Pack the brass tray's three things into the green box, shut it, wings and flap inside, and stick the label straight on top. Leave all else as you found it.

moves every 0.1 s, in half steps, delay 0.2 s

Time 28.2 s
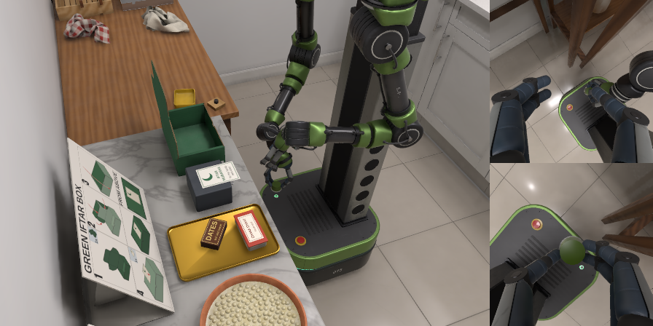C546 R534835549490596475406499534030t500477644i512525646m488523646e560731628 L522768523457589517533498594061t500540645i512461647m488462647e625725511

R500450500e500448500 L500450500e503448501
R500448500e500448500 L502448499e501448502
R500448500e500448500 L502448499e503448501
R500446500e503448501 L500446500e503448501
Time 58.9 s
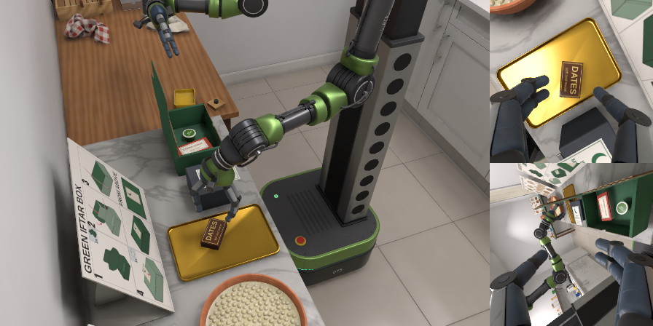C546 R442679554537544418501588547071t500455645i512544646m488543646e508665608 L481728429491594467403500526066t500542645i512459647m488459647e572672494

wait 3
L501516496t500501500i500499500m500499500
L499536492
L496556489
L496562489
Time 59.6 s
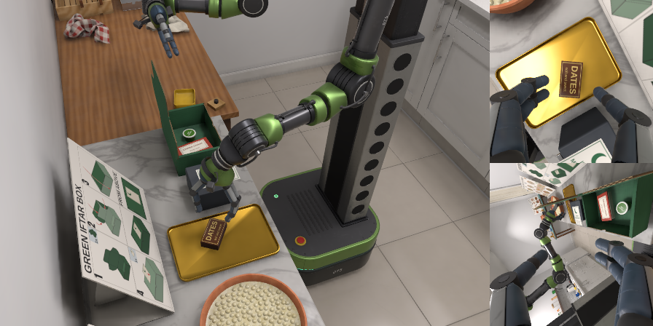C546 R442679554537544418501588547071t500455645i512544646m488543646e508665608 L481729429491594467403500526067t500542645i512459647m488459647e572672494

L499560492
L501552496
L501544497
L501536497
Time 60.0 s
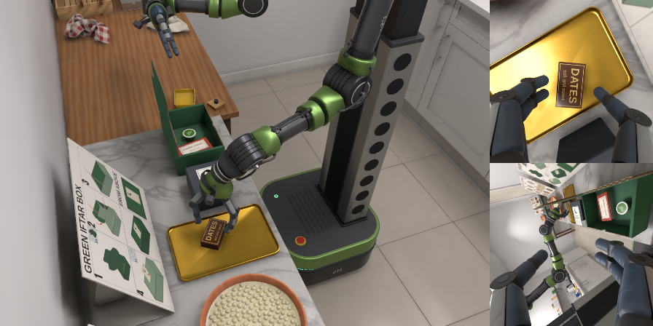C546 R442679554537544418501588547071t500455645i512544646m488543646e508665608 L480740427491594467403500526068t500543645i512458647m488458647e570672492

L502524499
hold
hold
hold
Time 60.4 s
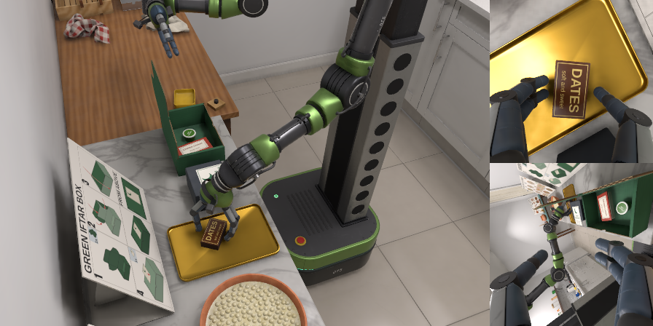C546 R442679554537544418501588547071t500455645i512544646m488543646e508665608 L480747426491594467403500526068t500543645i512458647m488458647e568671491

Lt500496500i500504500m500504500
Lt500488500i500512500m500512500
Lt500488500i500512500m500512500
Lt500488500i500512500m500512500
Lt500499500i500501500m500501500
